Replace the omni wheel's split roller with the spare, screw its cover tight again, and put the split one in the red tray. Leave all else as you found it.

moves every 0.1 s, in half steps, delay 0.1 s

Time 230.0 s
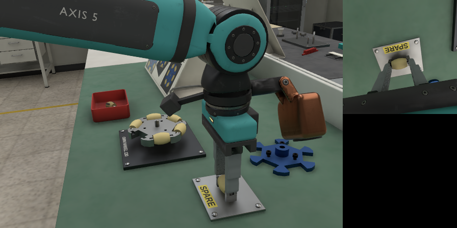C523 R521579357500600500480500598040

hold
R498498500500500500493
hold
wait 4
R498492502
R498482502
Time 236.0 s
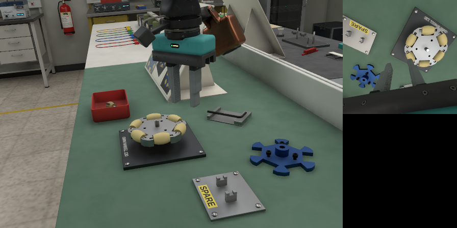C523 R510557391500600501419499558034

R654504472499472498500
R651512475499474498500
R633530477499474498500
R609548482500478500500
R571560488500482500500
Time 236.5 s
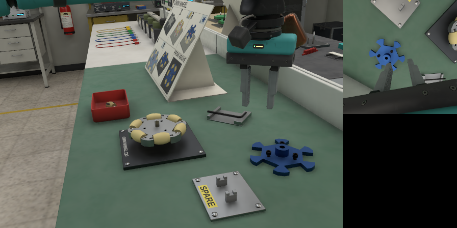C523 R543559386500600500409500541034

R540558492499486498500
R514538497
hold
hold
hold
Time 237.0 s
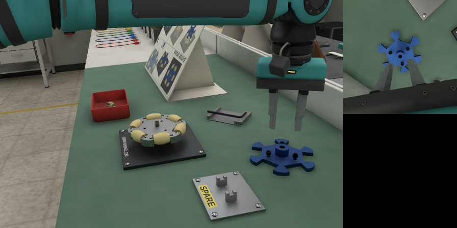C523 R553569384500600500405500532034

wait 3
R496498501
hold
hold
R496512501
R496528501
R496544501
R498546501
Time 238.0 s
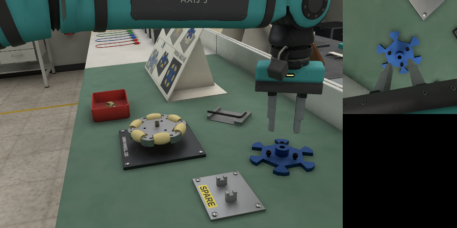C523 R553572384500600500405500532034

R498542501
R498532501
R498522501
R497516499
hold
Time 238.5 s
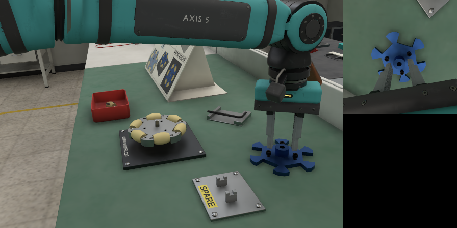C523 R553581384500600500405500532034

R498502501
hold
hold
R498496501500500500466
hold
